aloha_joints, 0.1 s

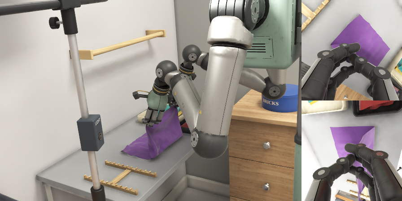R joints -1 3 -21 124 -14 -100 -143, 470 -90 928, 38 6 -92, -92 5 -38, 0, tips 0 -2 143, 23 -3 143, 0 11 150, -23 -5 143. L joints 2 20 -39 127 30 -94 145, 465 114 921, 45 -6 -89, 57 -75 34, 0, tips 0 3 143, 23 5 143, 0 -12 149, -23 8 143. Torso joints 815. Base. Camera -246 1092 1393, 55 -78 -31, -83 -55 -9
[0.040, 0.356, -0.676, 2.221, 0.519, -1.636, 2.531, 0.00, 0.000, 0.003, 0.143, 0.023, 0.005, 0.143, 0.000, -0.012, 0.149, -0.023, 0.008, 0.143, -0.025, 0.055, -0.365, 2.172, -0.246, -1.743, -2.498, 0.00, 0.000, -0.002, 0.143, 0.023, -0.003, 0.143, 0.000, 0.011, 0.150, -0.023, -0.005, 0.143, 0.815, 0.000, 0.000, 0.000]

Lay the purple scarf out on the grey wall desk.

[0.076, 0.309, -0.652, 2.153, 0.521, -1.672, 2.513, 0.00, 0.000, -0.009, 0.137, 0.023, 0.005, 0.143, 0.000, 0.003, 0.143, -0.023, 0.007, 0.142, 0.023, 0.026, -0.348, 2.101, -0.247, -1.764, -2.521, 0.00, 0.000, 0.008, 0.137, 0.023, -0.003, 0.143, 0.000, -0.006, 0.142, -0.023, -0.005, 0.143, 0.815, 0.000, 0.000, 0.000]
